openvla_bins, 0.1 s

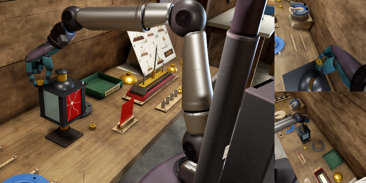R -321 -34 949, -8 88 46, -99 0 -17, 9, tips 14 29 125, 18 62 126, 7 44 70, -9 39 64, -21 40 56. Camera 665, 8 -88 -46

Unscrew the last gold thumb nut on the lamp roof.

128 128 128 128 128 128 0 128 129 128 129 128 128 128 128 128 128 128 128 128 128 128
